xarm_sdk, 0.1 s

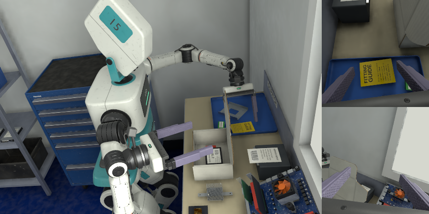R 358 -345 334, 91 42 -7, 42 -91 4, 128. L 544 65 51, 5 -50 -87, -99 -10 0, 110. Base. Camera 400 -1040 946, -16 81 -57, 98 7 -17
right.set_servo_cartesian([358.5, -344.5, 333.5, 147.9, -85.3, 56.9])
right.set_gripper_position(850)
left.set_servo_cartesian([544.4, 65.1, 50.6, 179.9, -30.1, -84.0])
left.set_gripper_position(733)
base.move(0.0, 0.0, 0.0)

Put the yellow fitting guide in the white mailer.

right.set_servo_cartesian([358.4, -344.6, 333.6, 147.8, -85.3, 57.1])
left.set_servo_cartesian([544.4, 65.1, 28.6, 179.9, -30.1, -84.0])
left.set_gripper_position(734)
